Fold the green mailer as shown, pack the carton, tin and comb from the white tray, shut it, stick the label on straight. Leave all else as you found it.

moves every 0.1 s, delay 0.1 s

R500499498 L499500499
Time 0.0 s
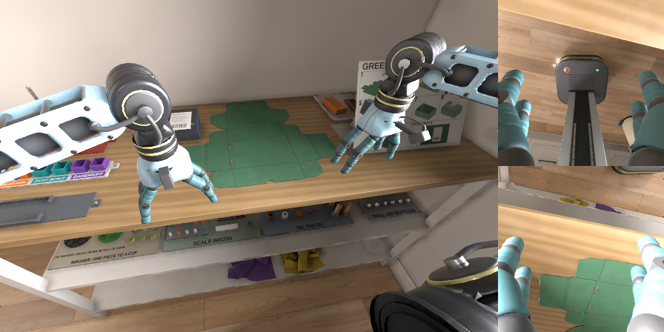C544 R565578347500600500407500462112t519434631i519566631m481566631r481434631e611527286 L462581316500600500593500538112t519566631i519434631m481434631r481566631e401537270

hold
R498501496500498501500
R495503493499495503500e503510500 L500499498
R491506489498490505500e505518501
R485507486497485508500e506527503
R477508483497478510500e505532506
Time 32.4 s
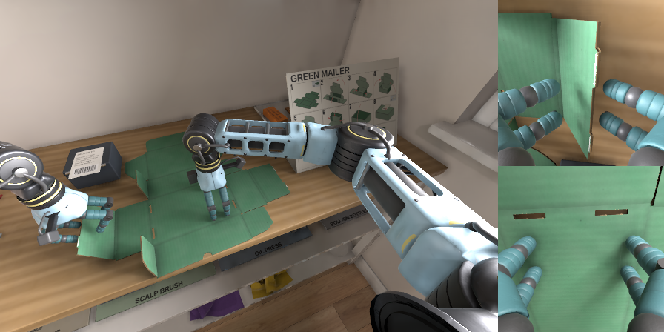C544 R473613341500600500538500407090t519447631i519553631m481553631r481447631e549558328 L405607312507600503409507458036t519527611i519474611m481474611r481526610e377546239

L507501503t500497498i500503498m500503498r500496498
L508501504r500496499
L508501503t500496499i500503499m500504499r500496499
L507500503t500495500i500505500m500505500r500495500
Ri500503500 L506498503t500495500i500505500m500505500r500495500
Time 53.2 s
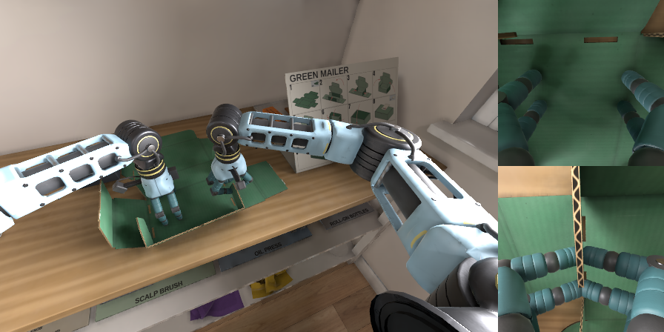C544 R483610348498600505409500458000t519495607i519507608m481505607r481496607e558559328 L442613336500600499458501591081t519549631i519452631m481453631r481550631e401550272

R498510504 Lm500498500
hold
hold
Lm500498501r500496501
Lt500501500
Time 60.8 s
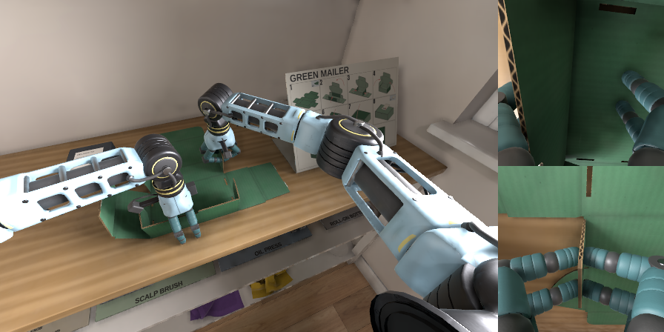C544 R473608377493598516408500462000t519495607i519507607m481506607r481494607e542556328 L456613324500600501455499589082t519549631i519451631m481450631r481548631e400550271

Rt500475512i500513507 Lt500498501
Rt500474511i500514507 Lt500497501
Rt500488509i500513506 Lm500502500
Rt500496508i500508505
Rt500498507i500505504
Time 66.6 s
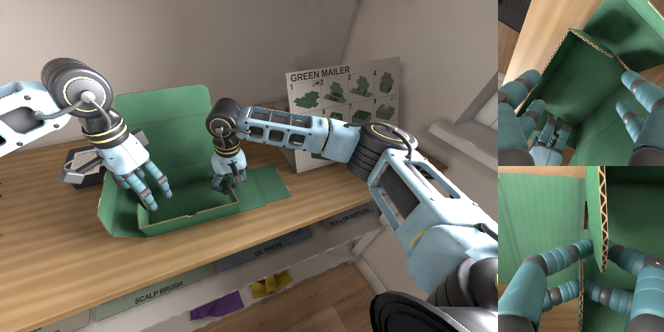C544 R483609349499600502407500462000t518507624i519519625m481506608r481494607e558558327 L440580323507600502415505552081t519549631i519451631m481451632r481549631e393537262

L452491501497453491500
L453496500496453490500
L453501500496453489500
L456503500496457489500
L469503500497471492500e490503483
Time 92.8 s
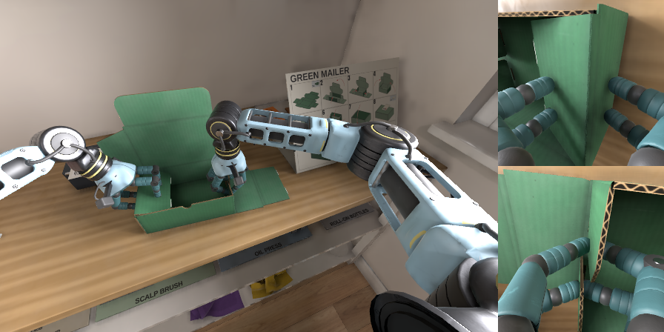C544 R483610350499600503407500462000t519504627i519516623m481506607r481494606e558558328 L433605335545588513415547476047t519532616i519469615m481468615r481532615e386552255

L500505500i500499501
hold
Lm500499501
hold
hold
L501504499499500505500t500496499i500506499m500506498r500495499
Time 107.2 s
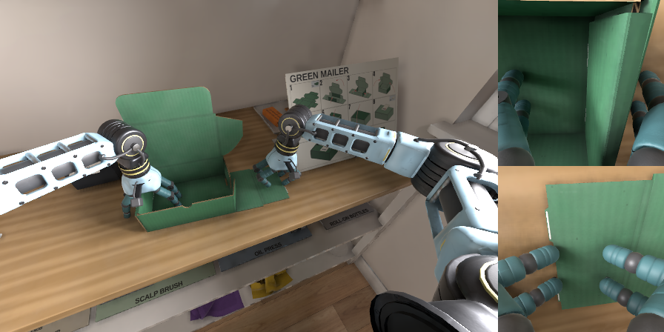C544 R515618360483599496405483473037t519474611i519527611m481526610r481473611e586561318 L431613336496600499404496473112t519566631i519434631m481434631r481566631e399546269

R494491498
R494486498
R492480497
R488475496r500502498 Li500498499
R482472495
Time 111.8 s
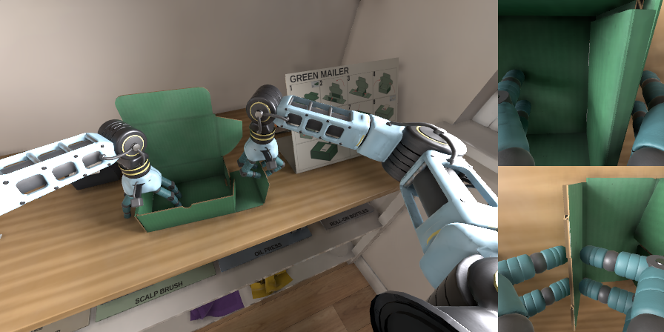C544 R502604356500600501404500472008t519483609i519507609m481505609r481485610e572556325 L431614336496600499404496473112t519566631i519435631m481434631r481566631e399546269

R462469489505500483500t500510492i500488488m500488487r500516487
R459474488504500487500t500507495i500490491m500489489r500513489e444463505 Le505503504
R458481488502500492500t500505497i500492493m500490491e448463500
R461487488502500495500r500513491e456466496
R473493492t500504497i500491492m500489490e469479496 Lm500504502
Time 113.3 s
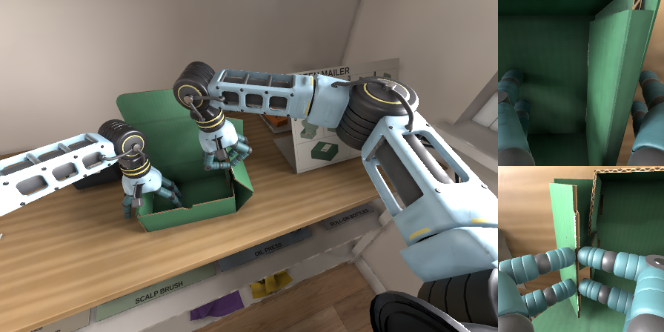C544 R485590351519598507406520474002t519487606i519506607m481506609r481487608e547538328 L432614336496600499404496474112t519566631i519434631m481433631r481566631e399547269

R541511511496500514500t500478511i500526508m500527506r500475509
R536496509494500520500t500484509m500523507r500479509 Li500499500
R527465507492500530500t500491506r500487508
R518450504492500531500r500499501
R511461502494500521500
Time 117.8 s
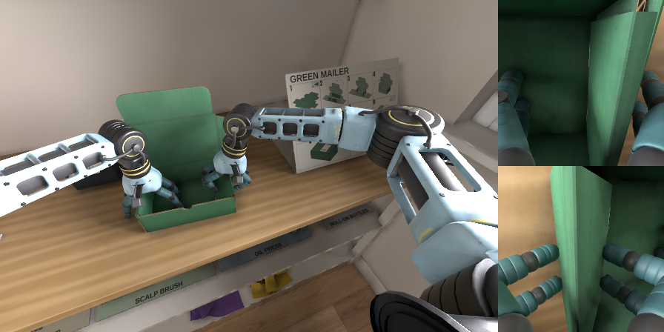C544 R478612350476597493407475473035t519474613i519525613m481526613r481474613e563550328 L432614336496600499404496473112t519566631i519433630m481434631r481566631e399547269

R503505501505500485500t500503498i500495497m500495497r500506497e477490503 Le506502504
R504504501504500485500t500503497i500495496m500495496r500506496
R505504501504500486500t500506494i500493493m500493493r500508493
R506506502503500490500t500509495i500489494m500489493r500511493 Li500503501
R507507502
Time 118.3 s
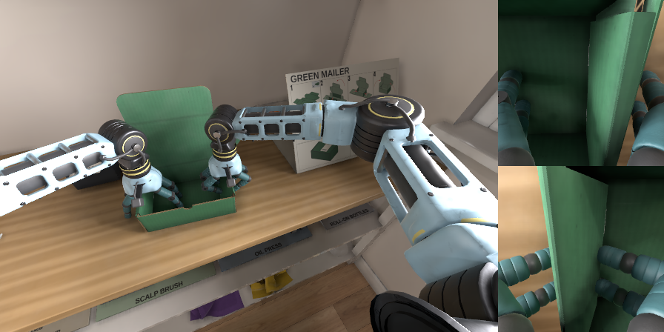C544 R480614350497600499404497472025t519480608i519520608m481520608r481480609e555546329 L432614336496600499404496473112t519566631i519432630m481434631r481566631e399547269

R507507502r500509495 Li500504502
R505508501i500492496m500492496
R504512501i500492496r500505498 Li500504502
R503516501r500503500
R503518501i500496498 Li500505502m500505502
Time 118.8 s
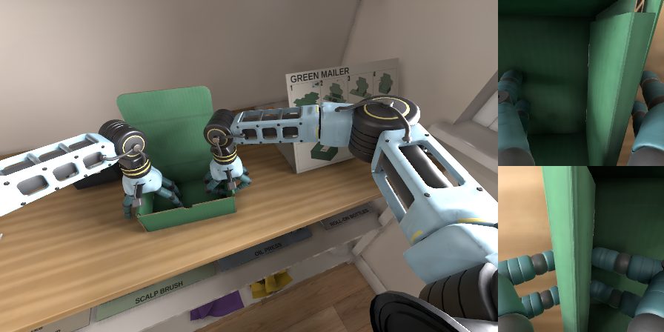C544 R481617351500600500404500472012t519485606i519513605m481513605r481486605e553546329 L432614336496600499404496473112t519566631i519433631m481434631r481566631e399547269

R502519500t500501499r500503499
R502520501t500505498i500495499m500495499r500507498
R502521501 Li500506502
hold
hold
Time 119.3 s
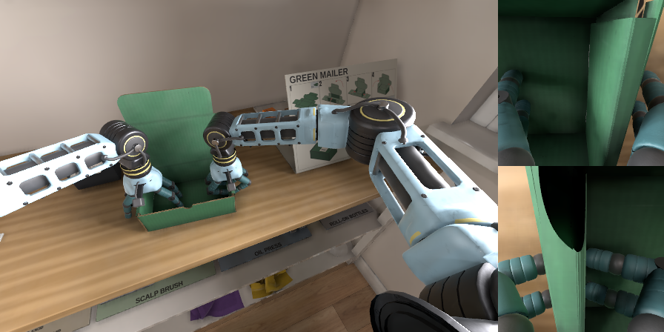C543 R481618352501600501404501473006t519487606i519509604m481509604r481487605e552547330 L431614337496600499404496472112t519566631i519433631m481434631r481566631e399547271

Lm500505502
Li500506502
hold
R502519500 L500505501
R502511500 L500500501
R502503500 L500494501
R502502500 L499493500
Li500505502
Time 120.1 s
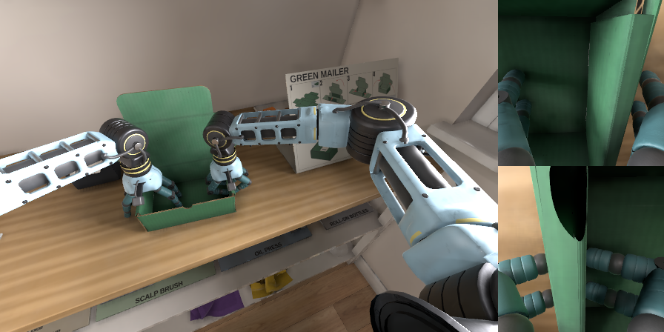C544 R482617351501600501404501473006t519488606i519509605m481509605r481488606e553547329 L432613336495600498404495473112t519566631i519436632m481435632r481566631e400546270

R501502500r500506497 Li500503501m500503501
Rm500497498 Li500501501
Li500499500m500501500
L501500499i500497499m500499499
Li500497499
Rt500503499 Li500496499m500497499
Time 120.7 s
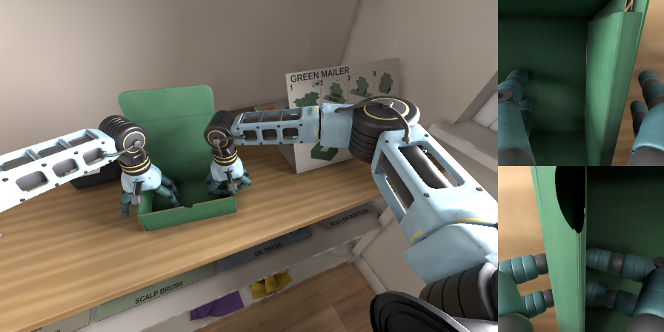C544 R482617351501600501404501473005t519488606i519509605m481509605r481488606e554547329 L431611335494600498404493473112t519566631i519438633m481438632r481566631e400545269

L501501500i500497499m500497499
hold
Ri500496498 L501501500
L501500500
Lm500499500
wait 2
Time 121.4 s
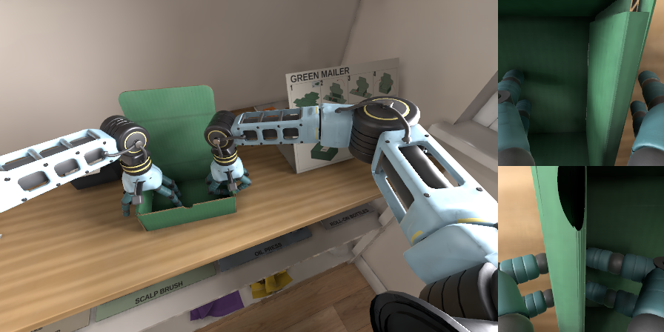C544 R482617351500600501404501472005t519488607i519509605m481509605r481488606e554547329 L432612336494600498404493473112t519566631i519434631m481434631r481566631e400545270

R500507500
R501511500
R501515500
R501518500i500497498
R501520500
R501520500
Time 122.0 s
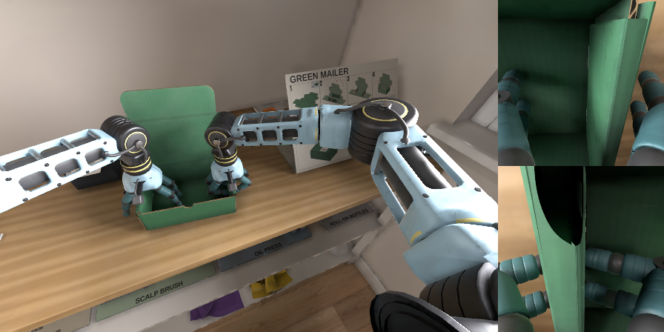C543 R482618352500600501404500473005t519489606i519509605m481509605r481489605e553547330 L432612336493600498404493473112t519566631i519434631m481434631r481566631e400546271

hold
hold
hold
hold
hold
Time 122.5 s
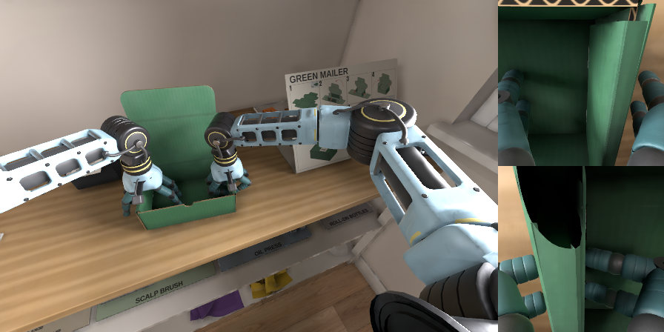C543 R482618352500600501404501473005t519489606i519509605m481509605r481489604e553548330 L432612336494600498404493473112t519566631i519434631m481434631r481566631e400546271

hold
hold
Li500501500
Rr500505499 Lm500501500
R501514500t500501499i500499499m500499499r500502499 L500490502500500499500
R501508500t500499500i500501500m500501500r500499500 L500472502500500498500
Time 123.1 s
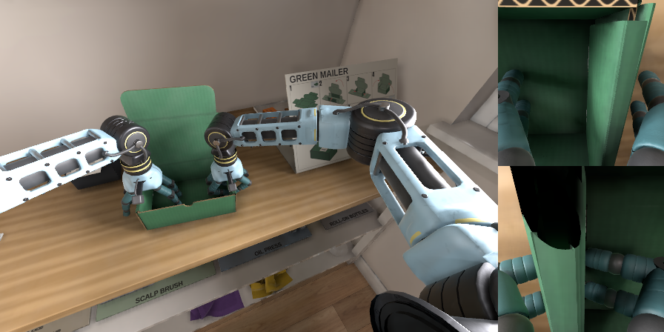C543 R482618352500600501404501473005t519489606i519509605m481509605r481489605e553548330 L432611336494600498404493473112t519566631i519434631m481434631r481566631e400546271

R500503500t500498500i500502500m500502500r500498500 L499456501501499496500e494478493
R501499500t500496500i500504500m500504500r500496500 L499448498501499495500m500499500
R501494500t500489502i500513502m500513502r500489503 L494450490501504496500i500499500
R501490499t500476513i500525515m500525515r500472518 L489458480500512497500
R500473498t500480514i500524517m500524517r500476518 L482468468500521498500
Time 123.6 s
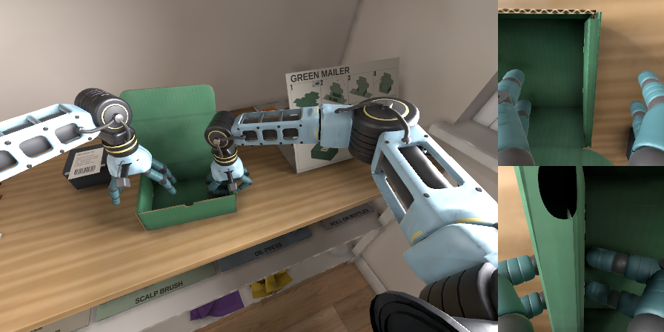C544 R482617351500600500404500472015t519483607i519514605m481514605r481484605e554547329 L431595335498600500404498474112t519566631i519434631m481434631r481566631e397538266

R500451498t500488510r500484512 L477477459500526499500
R504435498t500494505i500509506m500509506 L473483454500529499500
R511429497500501500500m500504502 L472487452499530500500
R528438496499504500500i500502501e525473493 L472488452499530500500
R548453494499507499500 L473488452499530500500
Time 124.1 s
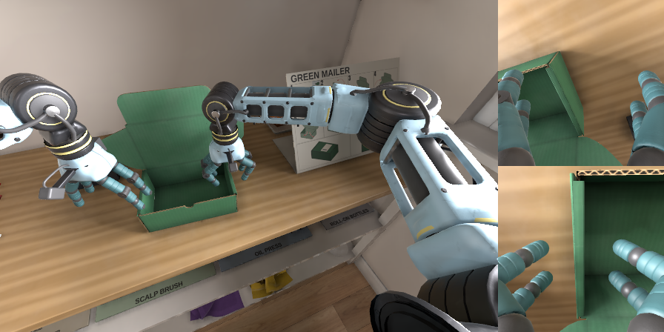C544 R484598351499600500404500473061t519462622i519538622m481538622r481461622e557539328 L422585319500600501400500509112t519566631i519433631m481433631r481566631e385535251

R565467493499509499500 L473488452499531500500
R573475492500511500500 L473488452499531500500
R576479491500511500500 L473488452499531501500
R576480491499511499500 L472488452499530501500
R576480491499511499500 L472488452499530500500
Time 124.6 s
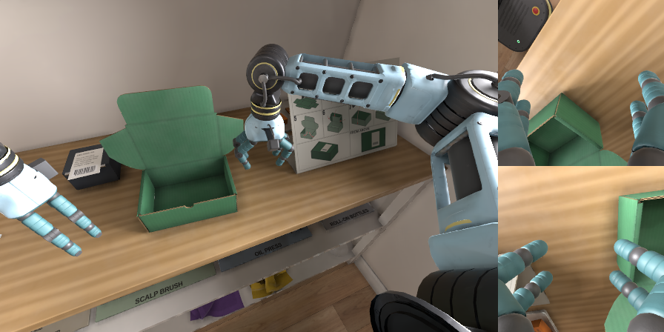C544 R508583349499600501401499485062t519461622i519539623m481539622r481461622e580534321 L411580299500600501414500550112t519566631i519433631m481433631r481566631e376537231

R576480491499512499500 L472488453499530500500
R561485492499509499500 L478491462499524500500
R538491494499506499500 L487495477499515500500
L494498490
hold
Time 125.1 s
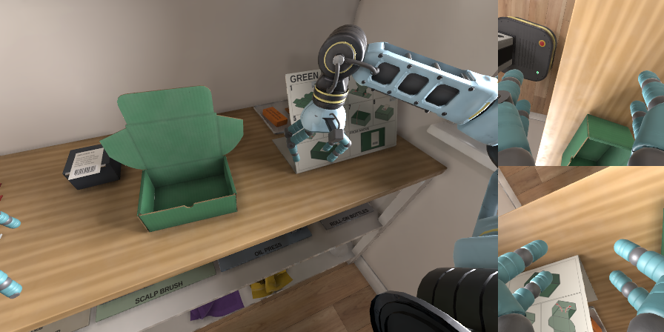C544 R535575346499600500400499498062t519461622i519539623m481539622r481461622e599538308 L401575283501600501438500578112t519566631i519433631m481433631r481566631e373540214

hold
hold
hold
hold
R501500498 L500500498
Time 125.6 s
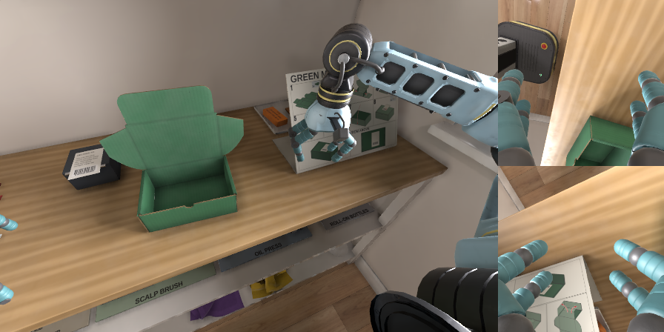C544 R536575346500600500400500500062t519461622i519539623m481539622r481461622e600538308 L400575282501600500439501580112t519566631i519433631m481433631r481566631e374540213

hold
hold
L500499498
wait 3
Rr500499500
Rt500495503i500505503m500505503r500495503
Rt500486508i500514508m500514508r500486508
Rt500478508i500519508m500520508r500480508
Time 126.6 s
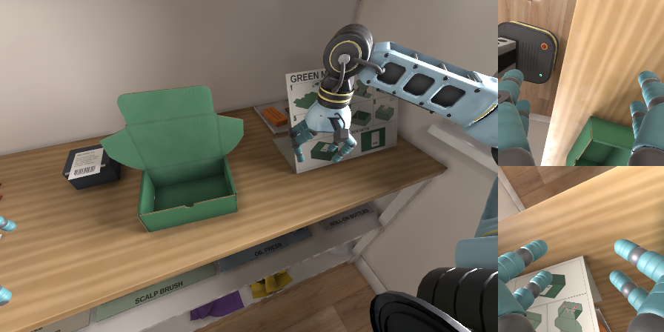C544 R536575346500600500400500500065t519460623i519540623m481540623r481460623e600538307 L400575282501600500439501579112t519566631i519433631m481433631r481566631e374540213

Ri500517506m500518506r500482506
Rt500490502i500515502m500515502r500485502
Rt500494500
Rt500496500
hold
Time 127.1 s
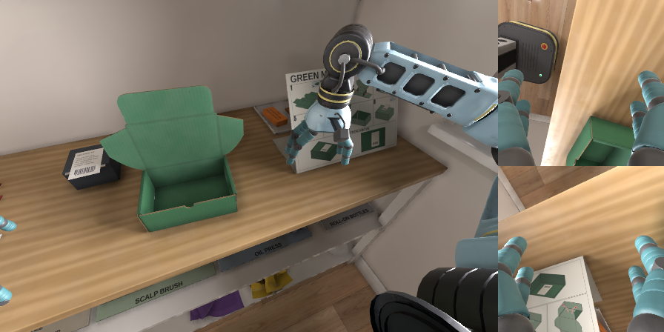C544 R536575346500600500400500500112t519436631i519564631m481564631r481435631e600538307 L400575282501600500439501580112t519566631i519433631m481433631r481566631e374540213

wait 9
R500499499
R500495499e499494500 L500496499e500494501
R501489499e499488500 L500490499e500488501
R501482499e500481500 L501482499e500481501
R501475498e500474500 L501475499e500475501
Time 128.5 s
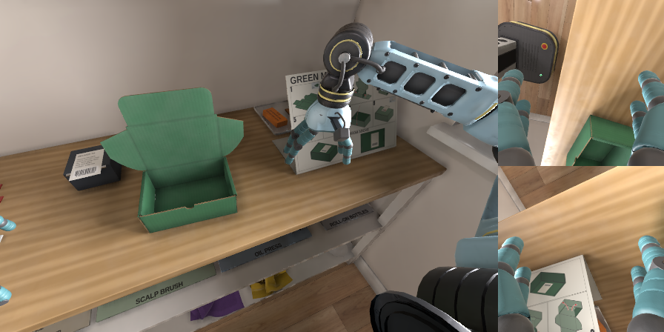C544 R536575346500600500400500500112t519434631i519566631m481566631r481434631e600539307 L400575282501600500439501579112t519566631i519433631m481433631r481566631e374541212

R500469499e499470501 L501469499e500470502
R500463499e498468501 L500464499e500468502
R500466499e498470501 L500466499e500470502
R500471499e499473501 L500470499e500473502
R500472499e499473501 L501472499e500473502
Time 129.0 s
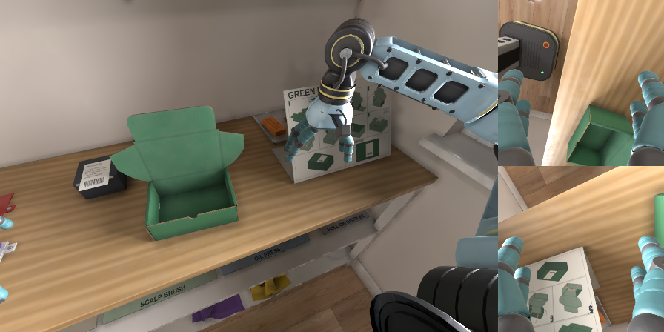C544 R536573346500600500400500500112t519434631i519566631m481566631r481434631e600538307 L400573282501600500439501579112t519566631i519433631m481433631r481566631e374540213

R500472499e499472501 L501472499e500472501
R501472499e499472501 L500472499e500472501
R501472499e499472500 L500472499e500471501
R501474499e499474500 L500475499e500474501
R500476499e499476501 L501476499e500476501
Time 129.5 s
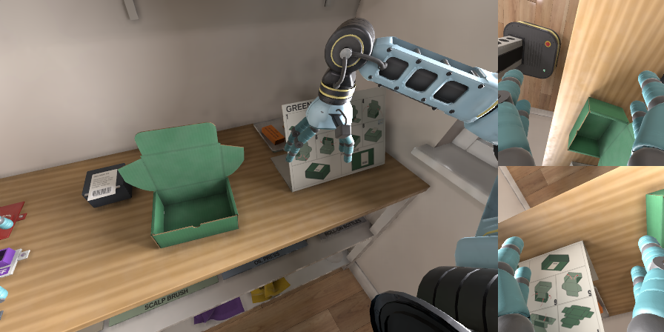C544 R536573346500600500400500500112t519434631i519566631m481566631r481434631e600538307 L400573282501600500439501579112t519566631i519433631m481433631r481566631e374540213

R500475499e499476501 L501475499e500476501
R500476499e499476501 L500476499e500476501
R500476498e500476501 L500477499e500476501
R500480498e500475500 L500479498e500476500
R501485499e500480500 L501485498e500480500
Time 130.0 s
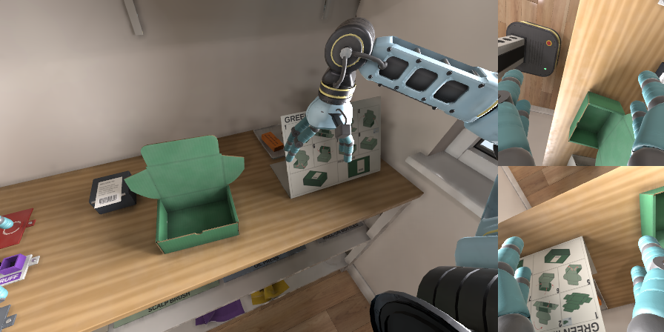C544 R536573346500600500400500500112t519434631i519566631m481566631r481434631e600538307 L400573282501600500439501580112t519566631i519433631m481433631r481566631e374540213

R501492499
hold
L500498499
hold
hold
hold
